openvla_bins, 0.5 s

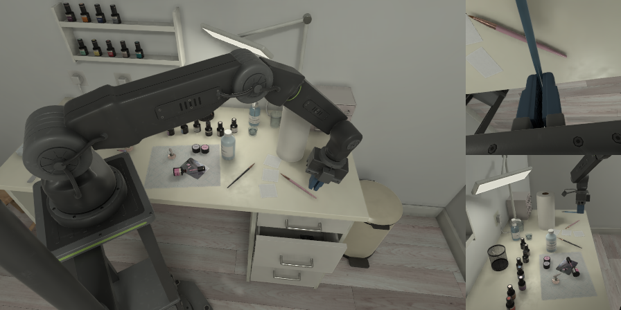R 234 79 816, -22 68 70, 94 34 -3, 4. Camera 704, 0 -71 -71

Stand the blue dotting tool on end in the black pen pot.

47 99 118 124 126 201 0
